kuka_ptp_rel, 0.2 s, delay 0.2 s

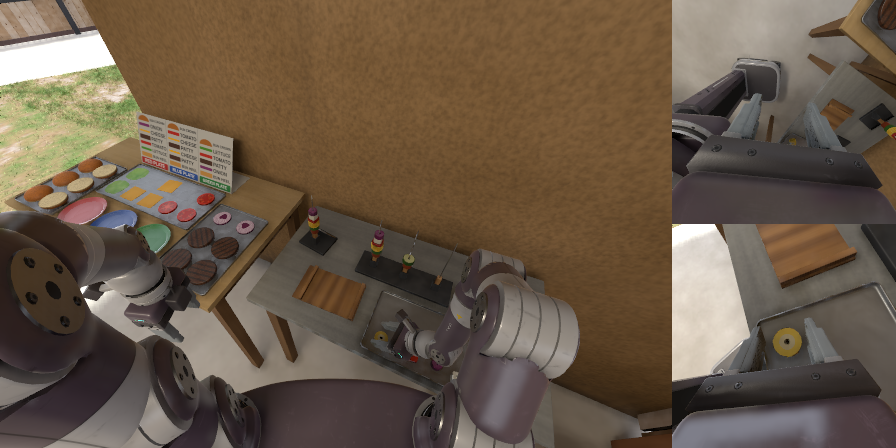R joints 22 42 69 84 117 50 -21, 341 -138 56, 41 57 -71, 82 -57 1, 57. L joints 34 2 -14 148 0 44 -129, 245 311 382, 0 0 -100, 100 -9 0, 60. Torso joints 832. Base. Camera 21 1 908, 68 1 -73, 1 -100 0

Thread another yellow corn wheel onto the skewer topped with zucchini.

R: PTP_REL {A1 -0.37, A2 0.89, A3 -0.32, A4 -0.75, A5 0.08, A6 -0.58, A7 0.47}
